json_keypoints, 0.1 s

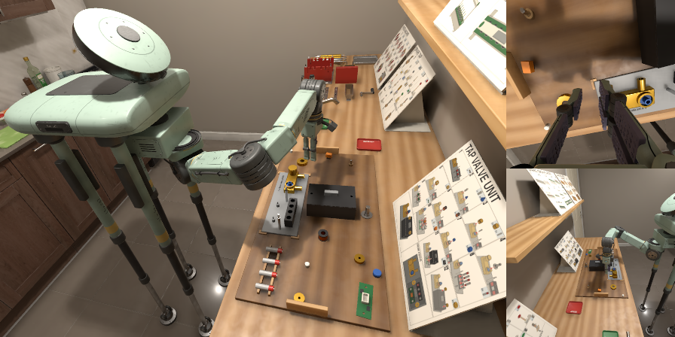R 633 181 117, -1 0 -100, -25 -97 0, 24. Base. Camera 723 -694 727, -28 75 -60, 96 26 -12
{"arm": {"points": [634.3, 180.7, 237.4, 639.0, 202.7, 117.5, 627.8, 159.6, 117.4]}, "base": [0.0, 0.0, 0.000]}

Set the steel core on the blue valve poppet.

{"arm": {"points": [690.8, 210.9, 233.4, 690.4, 233.6, 113.5, 691.2, 189.1, 113.3]}, "base": [0.0, -0.1, 0.000]}
